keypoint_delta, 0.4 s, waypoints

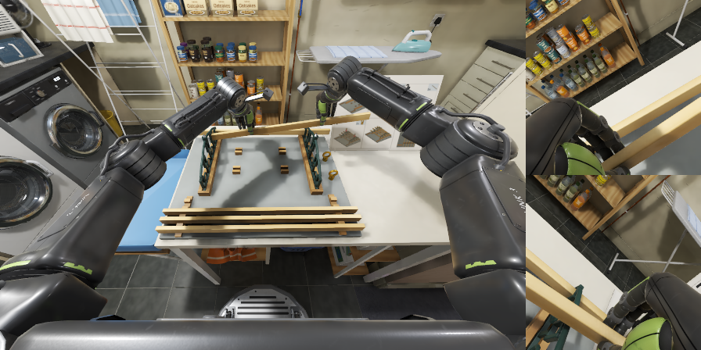R 221 377 585, 15 99 -2, -1 2 100, 9, tips 15 35 124, 20 59 126, 4 59 126, -13 58 122, -27 56 109. L -46 417 582, 15 99 -1, 1 -1 -100, 9, tips 16 -35 124, 21 -58 125, 4 -59 125, -13 -58 122, -27 -55 110. Base. Head 0 50. Camera 544, 0 77 64, 100 0 0

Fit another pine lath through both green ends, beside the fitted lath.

R499500500501501509501500492t502513496i500495499m500496499r500496498l499500500 L498499500501501510501501492t501488496i499504499m499502499r500504499l500500500 B500500500
